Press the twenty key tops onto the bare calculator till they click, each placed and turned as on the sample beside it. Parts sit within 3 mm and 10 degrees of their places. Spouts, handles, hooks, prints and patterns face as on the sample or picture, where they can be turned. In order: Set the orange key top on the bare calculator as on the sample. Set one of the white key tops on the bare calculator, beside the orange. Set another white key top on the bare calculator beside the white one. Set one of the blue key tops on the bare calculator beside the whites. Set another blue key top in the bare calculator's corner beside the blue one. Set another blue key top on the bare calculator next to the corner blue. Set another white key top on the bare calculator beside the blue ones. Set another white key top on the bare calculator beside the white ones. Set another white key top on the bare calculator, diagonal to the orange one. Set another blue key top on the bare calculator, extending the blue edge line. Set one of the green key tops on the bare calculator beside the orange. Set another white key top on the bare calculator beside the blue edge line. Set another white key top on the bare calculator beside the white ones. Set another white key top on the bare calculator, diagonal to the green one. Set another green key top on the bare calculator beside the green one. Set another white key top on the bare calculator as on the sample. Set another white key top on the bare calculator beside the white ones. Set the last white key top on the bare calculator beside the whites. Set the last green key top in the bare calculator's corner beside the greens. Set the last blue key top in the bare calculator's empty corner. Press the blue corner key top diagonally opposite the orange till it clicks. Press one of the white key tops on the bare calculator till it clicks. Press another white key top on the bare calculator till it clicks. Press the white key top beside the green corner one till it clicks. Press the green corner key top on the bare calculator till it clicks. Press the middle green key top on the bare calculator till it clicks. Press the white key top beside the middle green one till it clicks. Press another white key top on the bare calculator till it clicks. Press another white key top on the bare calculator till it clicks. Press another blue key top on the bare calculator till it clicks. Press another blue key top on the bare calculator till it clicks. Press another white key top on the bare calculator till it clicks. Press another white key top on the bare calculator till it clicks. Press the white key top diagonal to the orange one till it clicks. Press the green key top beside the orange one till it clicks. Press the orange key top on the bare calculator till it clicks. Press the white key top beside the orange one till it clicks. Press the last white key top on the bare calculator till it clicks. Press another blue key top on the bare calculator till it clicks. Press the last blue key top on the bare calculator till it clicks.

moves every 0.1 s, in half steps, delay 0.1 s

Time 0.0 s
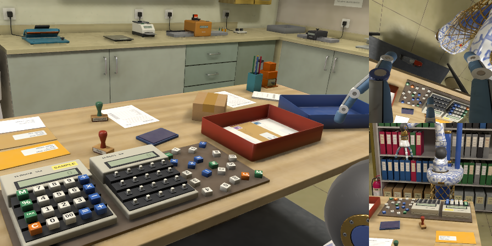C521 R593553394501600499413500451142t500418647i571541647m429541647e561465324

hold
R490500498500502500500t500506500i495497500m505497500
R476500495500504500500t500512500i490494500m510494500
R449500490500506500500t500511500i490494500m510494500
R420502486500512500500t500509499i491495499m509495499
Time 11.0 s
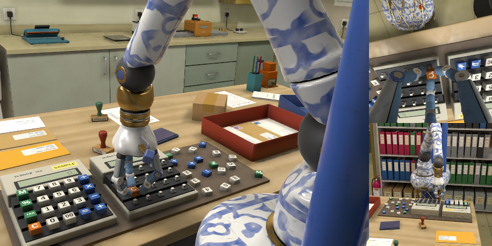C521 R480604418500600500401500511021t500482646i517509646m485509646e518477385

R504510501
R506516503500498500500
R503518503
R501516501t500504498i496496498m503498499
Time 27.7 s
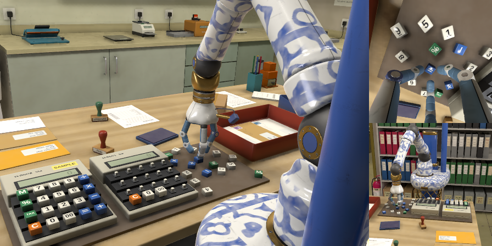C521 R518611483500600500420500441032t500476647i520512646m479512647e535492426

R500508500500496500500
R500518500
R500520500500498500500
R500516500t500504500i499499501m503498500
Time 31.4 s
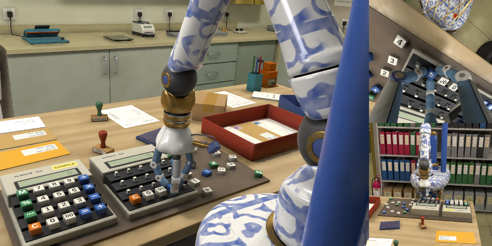C521 R500609432500600500420500441021t500483646i518510647m484509646e527477399

hold
hold
Rt500496500i504502499m496502500
R500498500m495503500
hold
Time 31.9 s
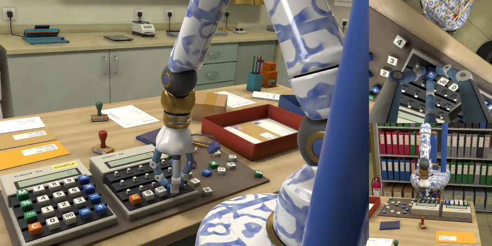C521 R500609432500600500420500441026t500480646i520510646m482510646e527477399

R500498500t500498500i500501500m498501500
R500496500t500498500i499500501m500501500
R500496500i499500501
R500492500
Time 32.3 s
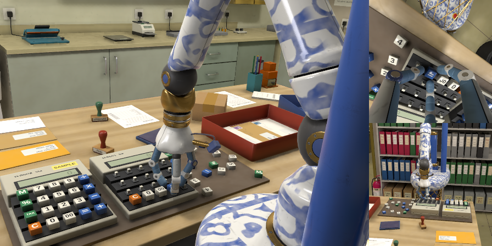C521 R500609432500600500420500441032t500477646i521512646m479512646e528477399

R500488503
R504482513500506500500
R509476527500514500500
R515474553500526500500
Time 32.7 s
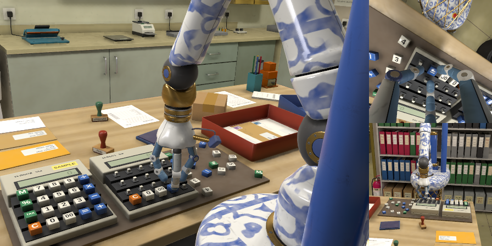C521 R501606434500600500418500443032t500476646i521512647m479512646e529476398

R520478578500538500500
R526490600500550500500
R530504612500558500500
R532520611500556500500
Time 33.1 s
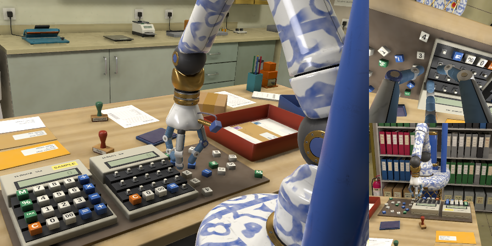C521 R506602452500600500404500472032t500476646i521512647m479512646e531478402

R529530600500550500500
R521532577501540499500
R513530551503526500500
R507522524503512500500
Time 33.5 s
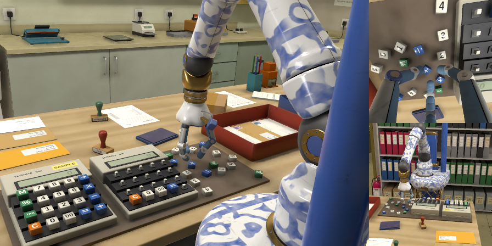C521 R512608472500600499400500507032t500476646i521512647m479512646e528487416

R503512509
R500506500
hold
hold
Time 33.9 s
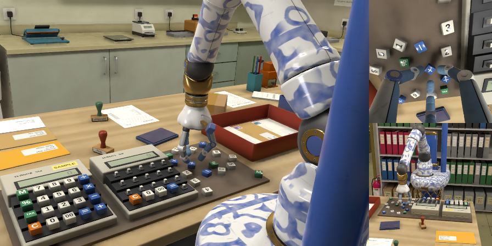C521 R513611474500600500400500510032t500476646i521512647m479512646e527490419

R500500500500502500500
hold
hold
R500508500500498500500
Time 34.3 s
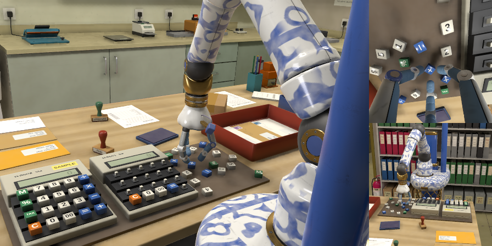C521 R513611474500600500401500511032t500476646i521512647m479512646e527490419

R501518501
R501520501
R501516501t500502500i497499500m502499500
R500512500t500504500i496498500m504498500
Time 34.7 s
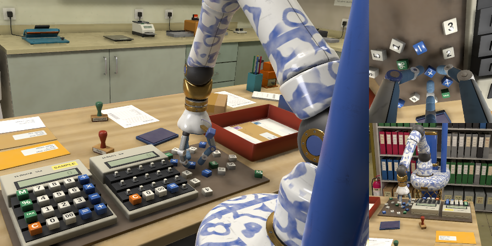C521 R513615474500600500400500510032t500476646i520512647m479512646e526491420

R500508500t500504500i496498500m504498500
R500504500t500504500i496497500m504498500
Rt500504500i496498500m504498500
Rt500501499i497498498m503498498
Rt500504498i493496496m507496496
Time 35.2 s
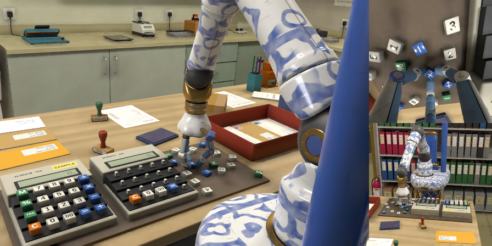C521 R513616474500600500400500510022t500482647i517509647m483510647e526493421

R499500499t500507496i489494494m511494494
R499492496500498500500m510495495
R499482490500494500500i490496495
R496470470500482500500
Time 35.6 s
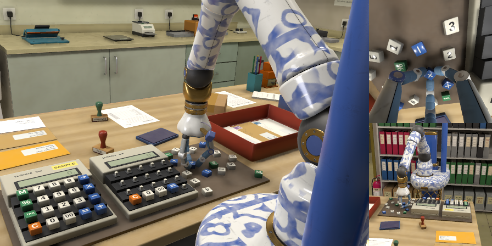C521 R513616474500600500400500509020t500483645i516508646m484509646e526492421

R494462445500466500500
R490460415500450500500m510496496
R485462395500438500500e520446431
R484472388499434499500e518454432
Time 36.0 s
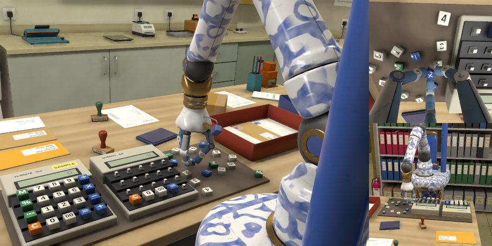C521 R511608462500600501401500485019t500483645i516508646m484509646e530483412

R487486394499438499500e517466445
R490494421499452499500
R493500446497468500500t500504498i489496495
R496506473497484500500
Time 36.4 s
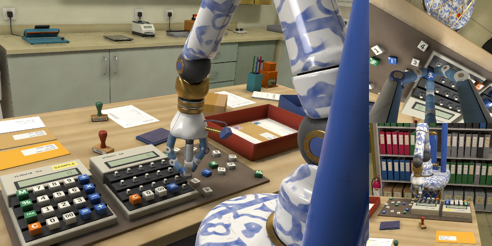C521 R508604440500600501418501443019t500484645i516508646m484509646e533475399

R499510490
Rm511497495
R500502500500500500500
hold
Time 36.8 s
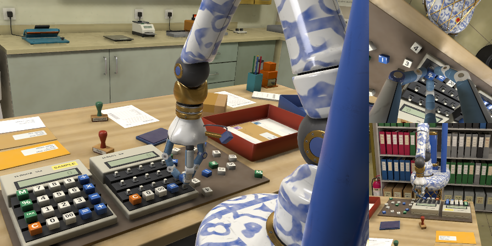C521 R507606436500600500422500438019t500483645i516508646m484509646e533475399

hold
R501506499499508501500
R501512499499514501500
R501514499
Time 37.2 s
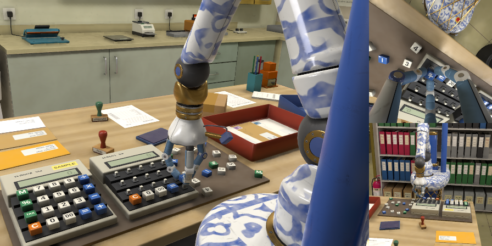C521 R507606436500600500421500439019t500484645i516508646m484509646e533475399

R499514499t500503499i492498497m508498497
R500510500t500501500i497499499m503499499
R500506500t500501500i499500500m501500500
R501504499t500501500i499500500m501500500
